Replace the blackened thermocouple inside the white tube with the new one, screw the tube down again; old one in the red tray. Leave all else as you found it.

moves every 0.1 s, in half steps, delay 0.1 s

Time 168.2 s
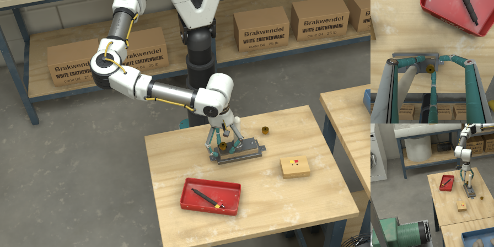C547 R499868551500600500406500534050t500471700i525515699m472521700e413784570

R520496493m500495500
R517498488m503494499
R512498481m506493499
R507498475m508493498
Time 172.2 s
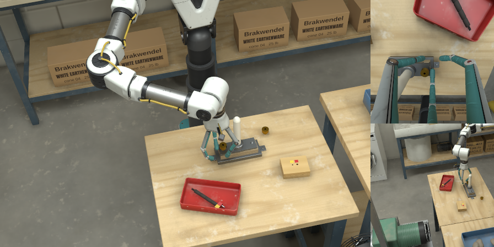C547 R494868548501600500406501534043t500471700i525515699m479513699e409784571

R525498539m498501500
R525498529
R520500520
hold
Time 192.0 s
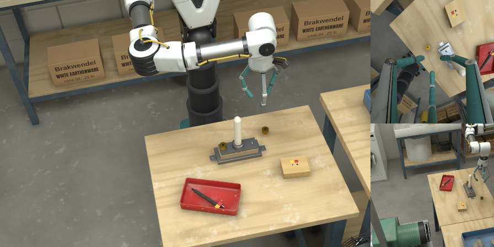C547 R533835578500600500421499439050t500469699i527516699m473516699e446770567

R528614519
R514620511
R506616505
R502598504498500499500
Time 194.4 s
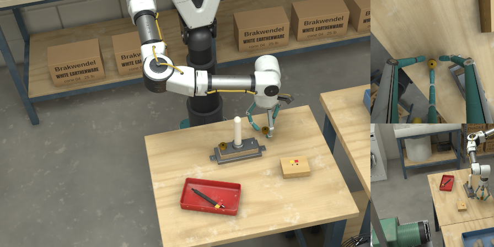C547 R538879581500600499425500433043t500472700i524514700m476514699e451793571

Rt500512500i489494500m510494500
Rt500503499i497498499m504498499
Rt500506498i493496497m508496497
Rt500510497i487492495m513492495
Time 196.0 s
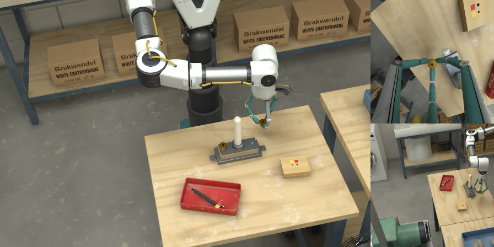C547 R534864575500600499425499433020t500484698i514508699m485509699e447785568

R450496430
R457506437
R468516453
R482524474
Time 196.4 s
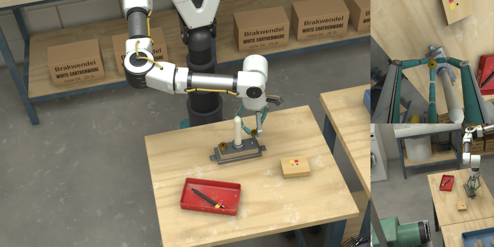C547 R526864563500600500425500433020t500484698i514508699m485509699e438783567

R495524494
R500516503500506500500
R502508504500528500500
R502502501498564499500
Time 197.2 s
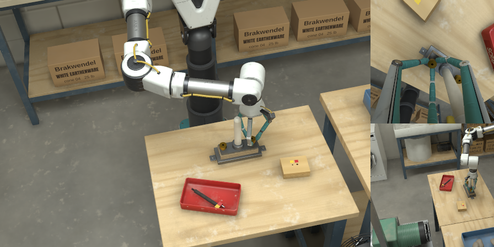C547 R524868560500600500401500484020t500484698i514508699m486509699e436786568

R500496503500598500500
R500492503500560500500
R500490503
hold
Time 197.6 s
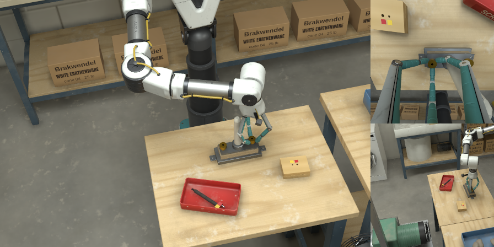C547 R524867560500600500406500535020t500483699i514508699m486509699e436788568

Ri485494495m513491495
hold
hold
R502496504t500505499i493496498m507495498
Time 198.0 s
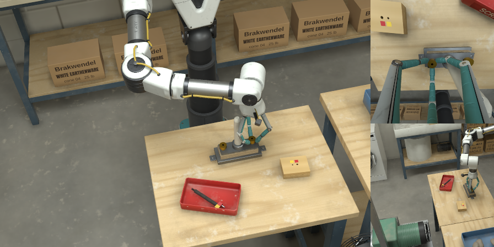C547 R524867560500600500407500536020t500483699i514508699m486509699e436788568

R502500504500498500500t500499500i500499500m501500500
R502502504500496500500i501500500m500501500
R500502503500494500500t500499500i501501500m499501500
Rt500498500i502501500m498501500
R502500501t500497500
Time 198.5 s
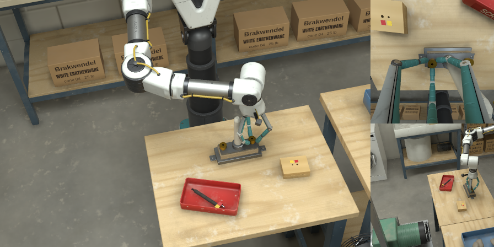C547 R524868561500600500406500534024t500482699i516509699m484510699e436788568

Rt500491500i508504500m492504500
Rt500491500i508505500m492504500
hold
hold
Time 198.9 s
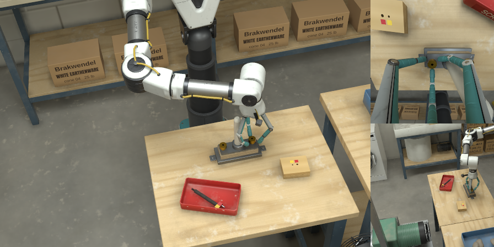C547 R524868560500600500406500534040t500473699i523513700m478513699e436789568

Rm499501500
hold
Rt500500501
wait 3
R504494485
R509490469
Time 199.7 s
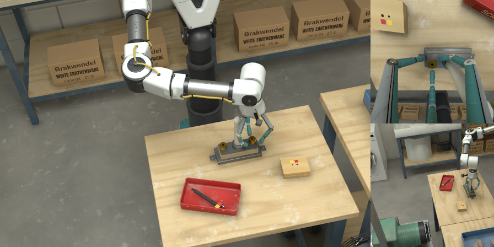C547 R524868560500600500406500533045t500471700i525514700m475515700e436789569

R514490468
R517494480
R518496486m503497499
R516496485m505494499
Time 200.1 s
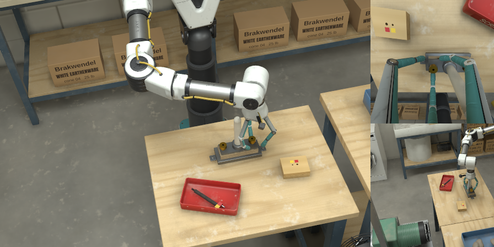C547 R526867556500600500406500533050t500471700i525514700m470520701e438788568

R514498478m507492499
R509498474m511490498
R497498468m514491497
R484498468m517494497
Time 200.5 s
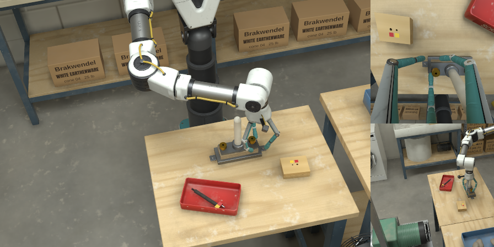C547 R529867553500600500406500533050t500471700i525514700m466513701e441788569

R470498477m513498498
R459498494
R464496515m501504500
R476498532m495505501
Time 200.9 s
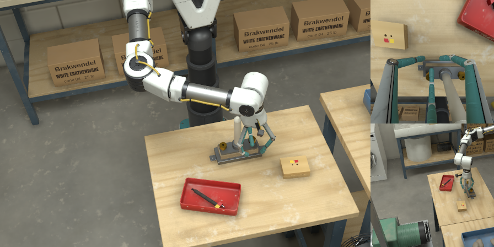C547 R523867549500600500406500534040t500471700i525514700m481509698e437787568

R497498538m494505502
R513498535m495503501
R525498527
R527498518m496499500
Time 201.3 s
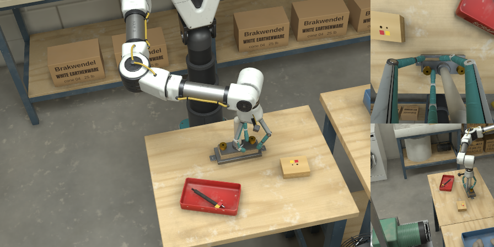C547 R522867554500600500406500533044t500471700i525514700m479517699e434787568

R527498511m493497501
R528498503m494495501
R526498495m497492500
R521498486m500489499
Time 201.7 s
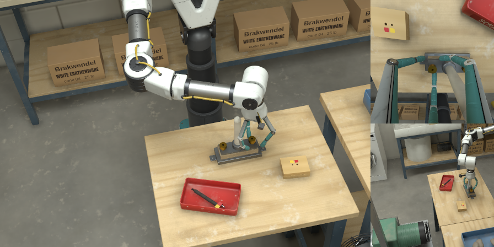C547 R526867556500600500406500533051t500471700i525514700m471523701e438788568

R514498478m502487499
R508496473m507488498
R496496469m510492498
R485498471m508496499
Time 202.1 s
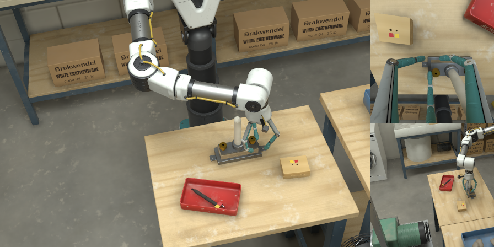C547 R528867552500600500406500533047t500471700i525514700m470509699e441787569

R470498480m505499499
R464498495m502502500
R468498516m500504500
R476498532m498507501
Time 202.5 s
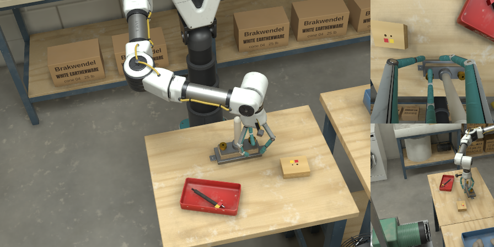C547 R523867549500600500406500534042t500471700i525514700m477506698e437787568

R495498539m496509502
R512498537m493510503
R525498529m492508502
R528498519m494503501
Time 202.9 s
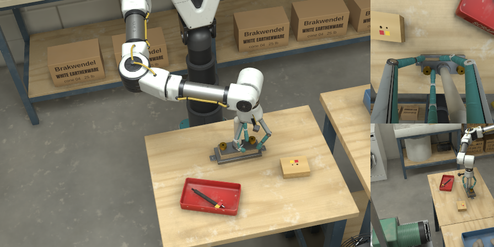C547 R522867554500600500406500533045t500471700i525514700m477518700e434787568

R527498508m494499501
R524498501m498495500
R520498493m500494499
R517498488m503492499
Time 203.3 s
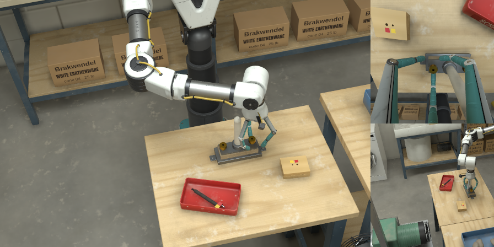C547 R526867556500600500406500533051t500471700i525514700m468521701e438788568

R512498481m506493498
R507498475m510493498
R496498469m512495498
R484498468m514496498
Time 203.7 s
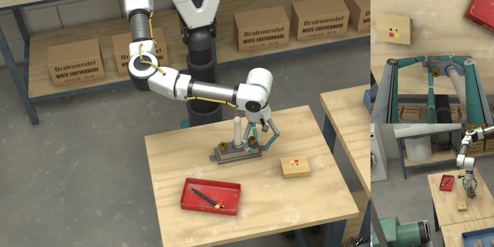C547 R529867552500600500406500533049t500471700i525514700m467512700e441787569

R469498479m513499498
R458498493m509502499
R461498515m506505500
R474498531m498504501
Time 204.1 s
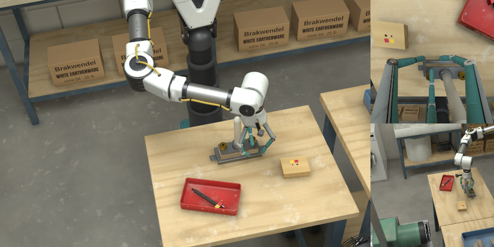C547 R523867549500600500406500534041t500471700i525514700m479510698e438787568

R497500538m495504501
R513498535m495503501
R525498527
R527498521m495499501
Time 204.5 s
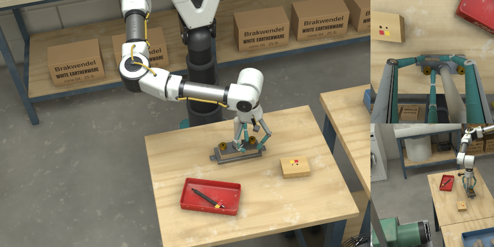C547 R522867554500600500406500533045t500471700i525514700m478517699e434787568

R517500523
R509502532
R501502531m497492500
R499502524m500497500
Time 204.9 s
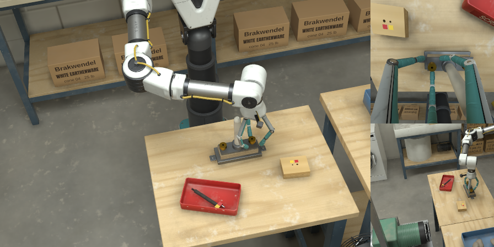C547 R525867558500600500406500533047t500471700i525514700m473515700e437788568

R499500514m502500500
hold
hold
hold
hold
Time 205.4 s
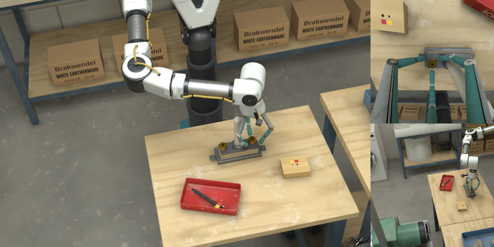C547 R524868561500600500406500533046t500471700i525514700m474515700e436788568

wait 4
R499498502
hold
hold
hold
R505496484
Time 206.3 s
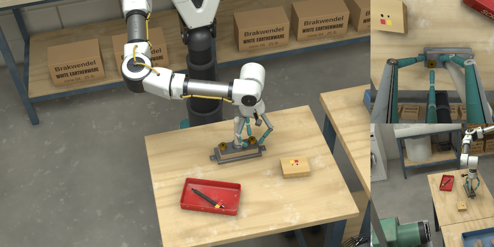C547 R524868560500600500406500533046t500471700i525514700m474515700e436788568

R510494467
R514492468
R517496480
R518496486m504497499
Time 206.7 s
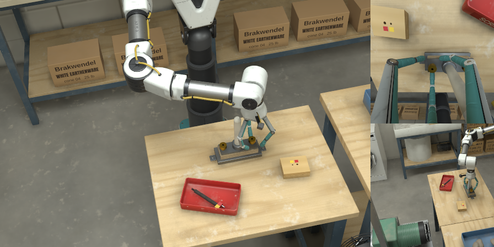C547 R525867556500600500406500533050t500471700i525514700m470518701e437788568

R516498485m507495498
R514496478m509493498
R509496474m512491497
R499496469m516491497
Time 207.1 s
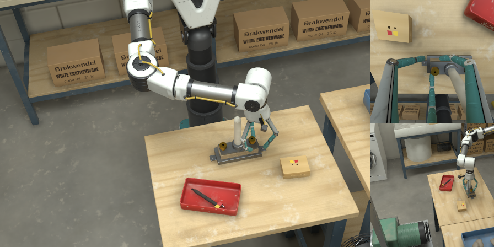C547 R528867554500600500406500533053t500471700i525514700m464518701e440788569

R485498466m519494496
R468498476m515498497
R459498491
R464496515m500504501
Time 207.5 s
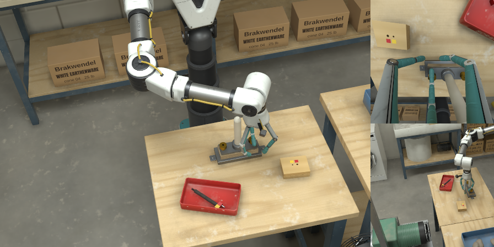C547 R525867548500600500406500534040t500471700i525514700m482510697e439787568

R476498532m493505503
R497498538
R513498535m495502501
R525498527
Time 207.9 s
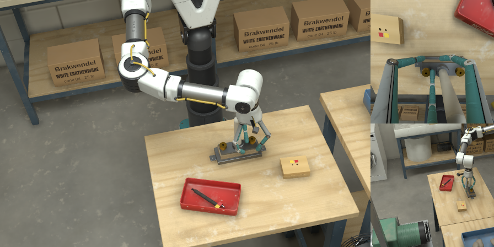C547 R521867553500600500406500533044t500471700i525514700m477515700e434787568

R528498519m497499500
R527498511m494497501
R528498503m494495501
R526498495m496493500
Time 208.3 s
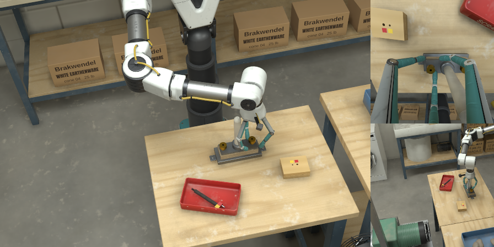C547 R525867556500600500406500533050t500471700i525514700m474524700e438788568

R522498487m499490499
R516498479m502487499
R509498474m506484498
R497498468m511486498
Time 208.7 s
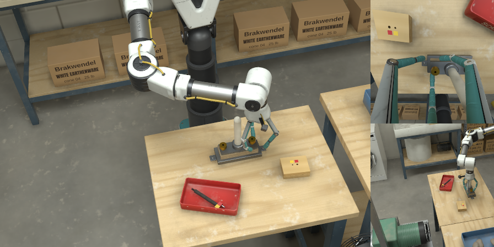C547 R528867554500600500406500533053t500471700i525514700m464518701e441788569

R485498466m514491497
R470498477m508496498
R462498494m505503500
R465496516m499507501
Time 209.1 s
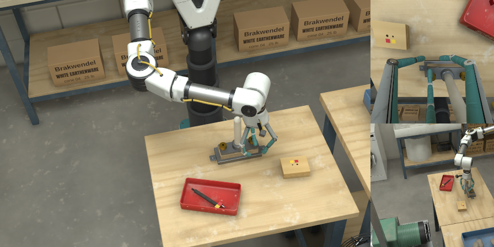C547 R525867549500600500406500534042t500471700i525514700m477505698e439787568

R476498532m497508502
R497498538m497506501
R513498535m497504501
R525498527
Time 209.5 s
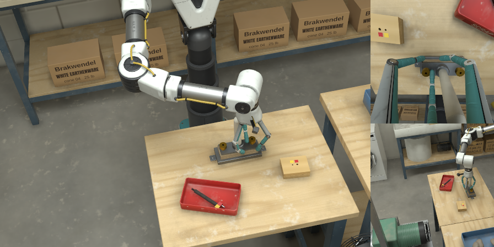C547 R521867553500600500406500533044t500471700i525514700m476515699e434787568

R528498519m497499500
R527498508m496496500
R526498502m496494500
R525498494m498492500
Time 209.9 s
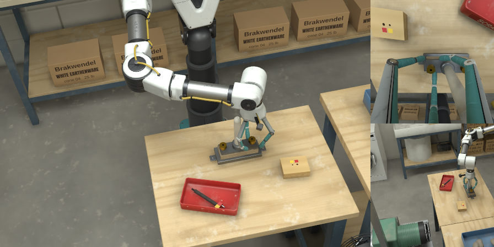C547 R525867556500600500406500533049t500471700i525514700m474523700e437788568

R521498486m501489500
R516498479m503487499
R508498473m508486498
R497498468m512489497
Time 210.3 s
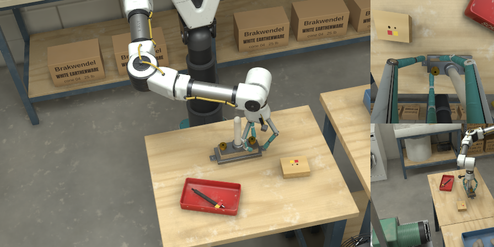C547 R528867554500600500406500533051t500471700i525514700m465515701e440788569

R484498468m511494498
R471496478m505499499
R462496494
R466496515m500507501
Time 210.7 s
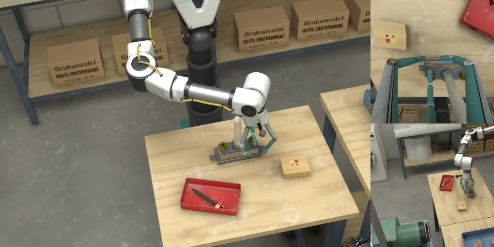C547 R525867549500600500406500534042t500471700i525514700m477506698e439787568

R476498532m498508501
R497500538m497508502
R513498535m497503501
R525498527
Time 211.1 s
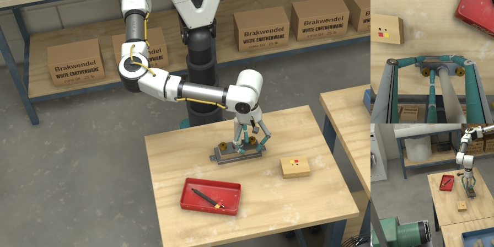C547 R521867553500600500406500533045t500471700i525514700m476515700e434787568

R526498519
R518500526m495496500
R509500532m495495500
R504502531m497493500
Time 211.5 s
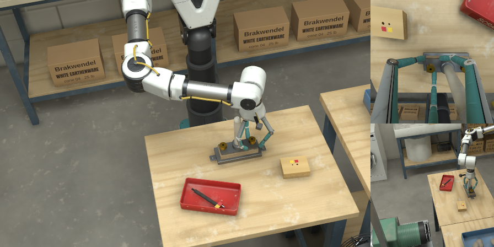C547 R524868558500600500406500533047t500471700i525514700m473516700e436788568

R499500524m500497500
Rm501499500
hold
Rm501501500
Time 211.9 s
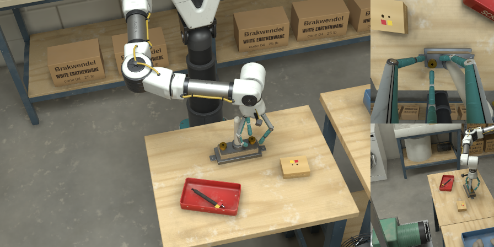C547 R524868560500600500406500533046t500471700i525514700m473514700e436788568

hold
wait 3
R505498484
R507496468
R514494468
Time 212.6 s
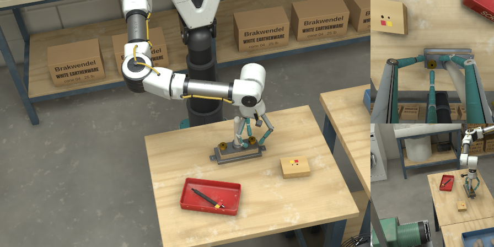C547 R524868559500600500406500533046t500471700i525514700m474515700e436788568

R517496480
R520496487m504497499
R516498485m507495499
R513498480m509493498
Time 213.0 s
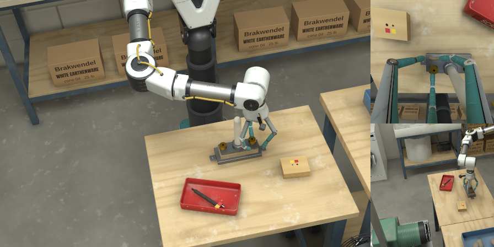C547 R527868555500600500406500533052t500471700i525514700m467520701e439788568

R508498473m512491498
R497498468m515491497
R485498466m519494496
R470496477m515498497
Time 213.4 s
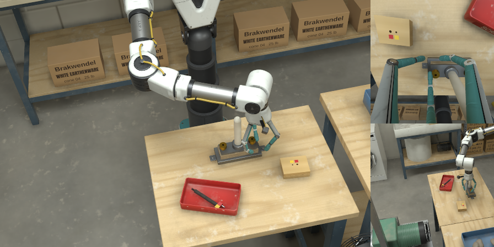C547 R528868551500600500406500533047t500471700i525514700m470509699e441788569

R459496491m512501498
R464496515m501504501
R476498532m494505502
R497498538m493505502
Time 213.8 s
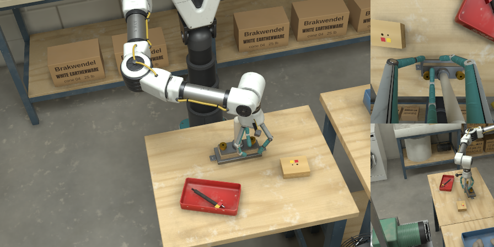C547 R521867551500600500406500533041t500471700i525514700m480512698e434787568

R513498535m494502501
R525498527
R528498519
R527498511m494497501
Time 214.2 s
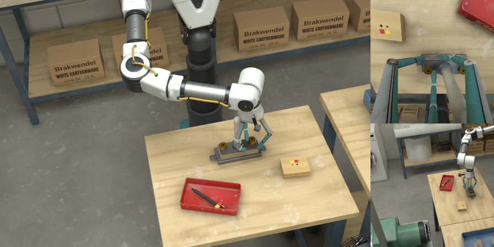C547 R523867555500600500406500533045t500471700i525514700m480519699e435788568

R528498503m494495501
R526498495
R522498487m499490499
R516498479m503487499
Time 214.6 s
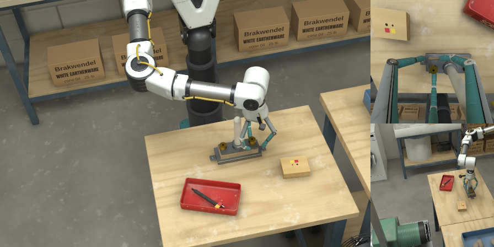C547 R527867555500600500406500533052t500471700i525514700m469524701e439788568

R508498473m507485498
R497498468m511488497
R484498468m511493498
R471498478m505499499
